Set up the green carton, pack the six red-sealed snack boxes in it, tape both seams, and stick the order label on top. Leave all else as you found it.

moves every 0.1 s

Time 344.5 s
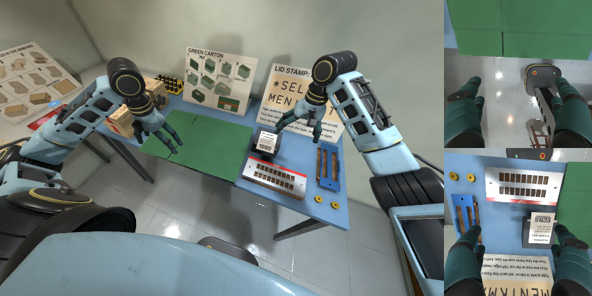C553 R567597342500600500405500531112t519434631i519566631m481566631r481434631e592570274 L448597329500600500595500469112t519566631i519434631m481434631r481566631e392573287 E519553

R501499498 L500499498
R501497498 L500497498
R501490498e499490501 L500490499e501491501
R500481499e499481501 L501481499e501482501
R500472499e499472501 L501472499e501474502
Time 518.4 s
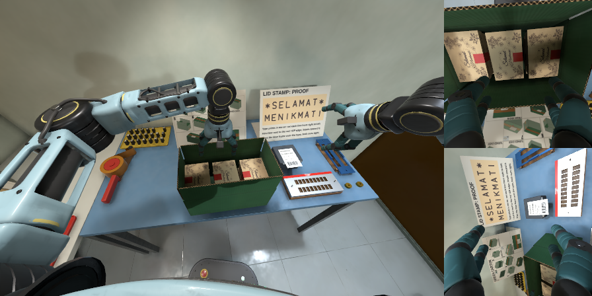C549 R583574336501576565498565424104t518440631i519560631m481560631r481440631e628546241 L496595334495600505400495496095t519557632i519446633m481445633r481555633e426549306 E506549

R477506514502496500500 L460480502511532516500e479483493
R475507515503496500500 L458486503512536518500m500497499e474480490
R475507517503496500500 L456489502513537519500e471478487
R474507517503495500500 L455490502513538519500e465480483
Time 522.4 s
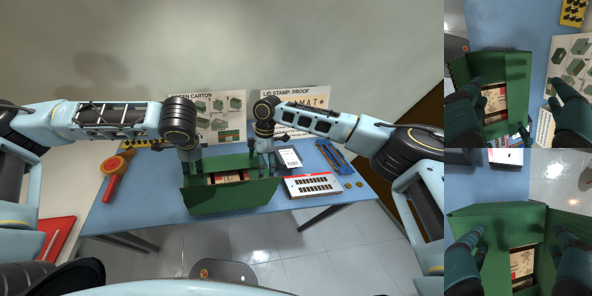C549 R537616329505595469513469406105t519440631i519561631m481561631r481441631e588553292 L478594323495595532486468594104t519560631i519439631m481439631r481561631e405543296 E506549

R501505495
Rr500505502
Rt500498500
Rt500494499
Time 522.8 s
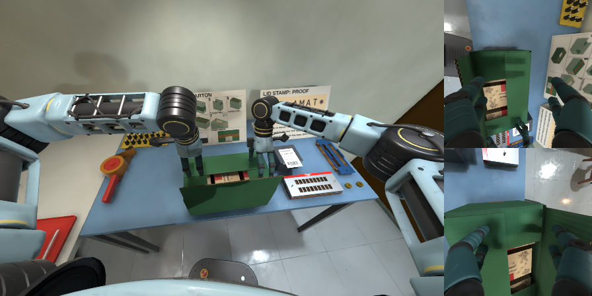C549 R536616329505594466513465407098t518447632i519561631m481561631r481440631e587554293 L479592323495595531486469594104t519560631i519440631m481439631r481561631e406542296 E506549

hold
Rt500494498
L501501501
Rt500494498
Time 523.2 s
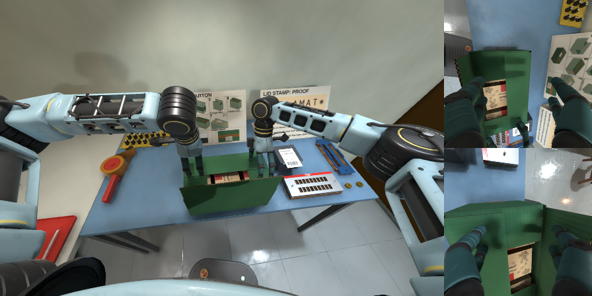C549 R537616329505594466513465407104t518441631i519561631m481561631r481440631e587554293 L479592323495595531486469594104t519560631i519440631m481439631r481561631e406542296 E506549

hold
Rt500499500
Rr500506502
Rt500501501
hold
R501494504503499500500 L508498494
R501475516513499502500t500502501 L521496485
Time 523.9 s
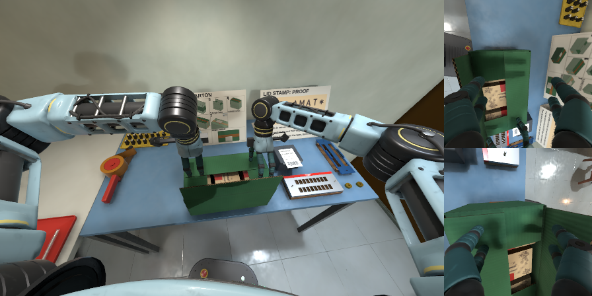C549 R537616329505594467513466407105t518439631i519561631m481561631r481442632e587553293 L479592323495595531486469594104t519560631i519440631m481439631r481561631e406542296 E506549

R501458529523500503500 L534494478
R501449539529500504500r500499500 L541494474
R500453546532500504500r500496499 L541495475
R498462552533500505500t500500499r500494498e507483495 L539498477
